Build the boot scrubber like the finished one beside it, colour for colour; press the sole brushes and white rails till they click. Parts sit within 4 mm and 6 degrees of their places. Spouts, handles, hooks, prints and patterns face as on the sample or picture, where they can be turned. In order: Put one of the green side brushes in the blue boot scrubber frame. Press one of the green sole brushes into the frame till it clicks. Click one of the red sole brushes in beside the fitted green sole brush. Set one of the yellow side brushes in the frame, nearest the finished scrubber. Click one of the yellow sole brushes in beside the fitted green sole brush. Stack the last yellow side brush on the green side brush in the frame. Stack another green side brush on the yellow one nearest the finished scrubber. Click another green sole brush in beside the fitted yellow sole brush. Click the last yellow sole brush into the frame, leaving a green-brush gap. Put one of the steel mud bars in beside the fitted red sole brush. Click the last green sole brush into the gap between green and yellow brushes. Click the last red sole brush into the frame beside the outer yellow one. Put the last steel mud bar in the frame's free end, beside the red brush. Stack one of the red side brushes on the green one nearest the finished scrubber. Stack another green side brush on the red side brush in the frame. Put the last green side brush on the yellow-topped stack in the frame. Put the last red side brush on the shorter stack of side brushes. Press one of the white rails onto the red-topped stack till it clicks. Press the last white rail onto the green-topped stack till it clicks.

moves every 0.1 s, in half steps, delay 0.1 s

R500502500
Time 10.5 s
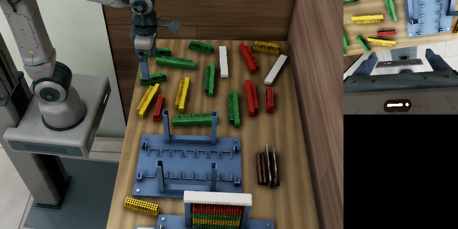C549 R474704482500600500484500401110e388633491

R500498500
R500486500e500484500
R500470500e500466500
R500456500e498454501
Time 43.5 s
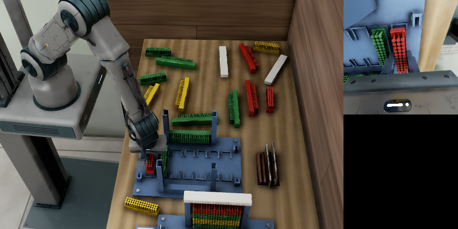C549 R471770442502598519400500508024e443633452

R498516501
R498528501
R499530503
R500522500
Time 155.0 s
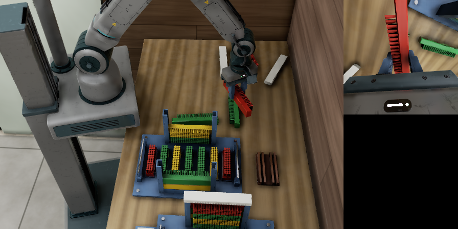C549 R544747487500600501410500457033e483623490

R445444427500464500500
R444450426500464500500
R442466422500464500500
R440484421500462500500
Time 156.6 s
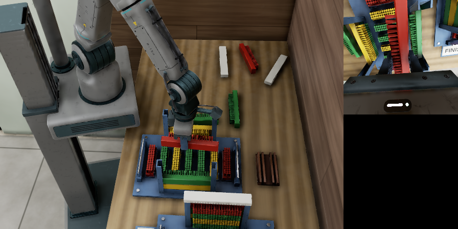C549 R497734427500600500487500401033e453614469

R490502485500492500500
hold
hold
hold
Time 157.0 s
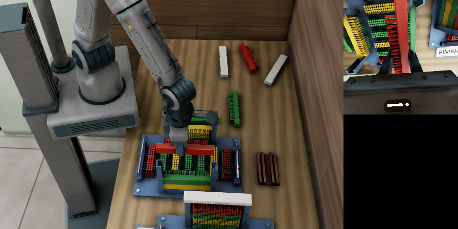C549 R496735424500600500492500400033e453614468

hold
R501504480
R502508462
R502510458
R502512467
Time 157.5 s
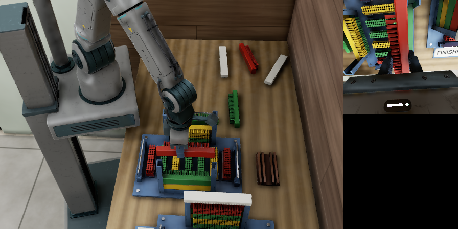C549 R496735420500600500492500400033e454616464

R501514482
R501516493
R501516497
R500516500
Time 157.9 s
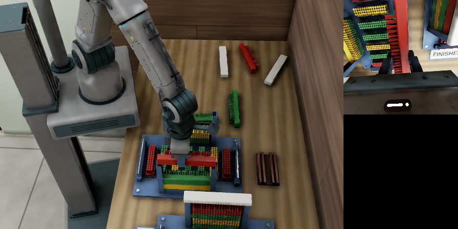C549 R496738416500600500492500400033e456618462

R500516500
R501516502
hold
hold
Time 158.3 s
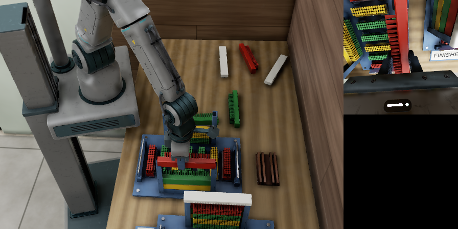C549 R496740416500600500492500400033e457618460

hold
R500520500
R500538500e507512480
R500556500e514520471
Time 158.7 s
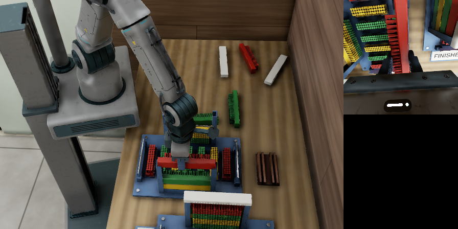C549 R496743416500600500492500400033e458620458

R499560498e518522471
R498554501e520520475
R500540500e515514483
R500524500e507508491
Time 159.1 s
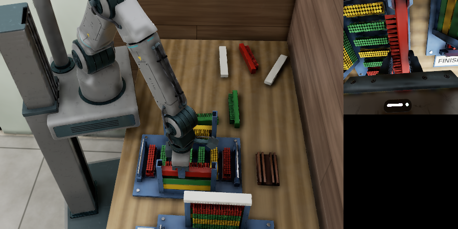C549 R496754416500600500492500400033e462625452

R500514500498500501510
R500506500
R500504500500500500500
hold
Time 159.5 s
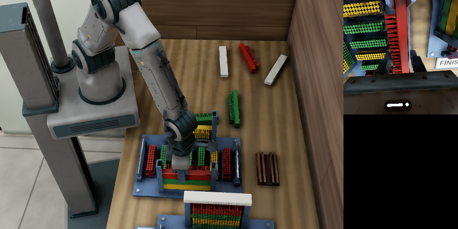C549 R496756416500600500492500400043e463625452

R500502500
hold
hold
R500482500
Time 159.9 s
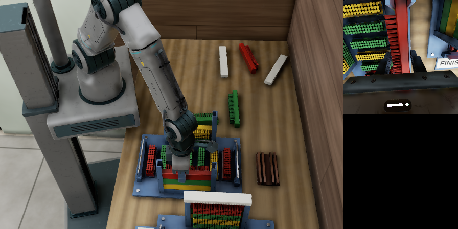C549 R496756416500600500492500400043e463626452

R499462503
R500444506
R502444516
R506462541500498500500
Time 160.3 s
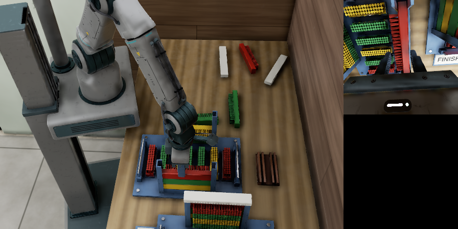C549 R496746417500600500492500400043e458620458

R510486572500498500509
R512506594500496500500
R514516604500496500500
R514522609
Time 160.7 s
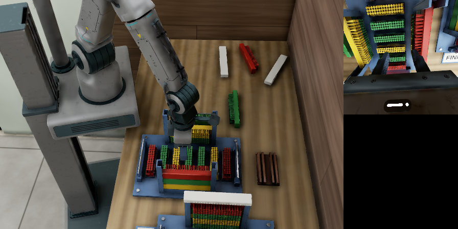C549 R498745432500600499494499400052e458617465

R514522609500496500500
R514522609
R513522607503496501500
R513522607503496501500
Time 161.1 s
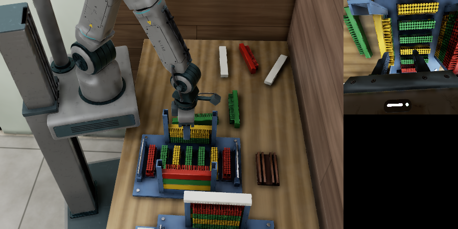C549 R501749454500600499496499400052e461615474

R515524606500496500500
R514528604500496500500
R513534596500496500500
R509542576
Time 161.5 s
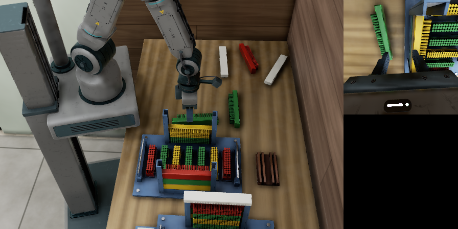C549 R505755478500600499499499400052e470617484

R507546555502498499500
R505540535
R503532518
R501518508
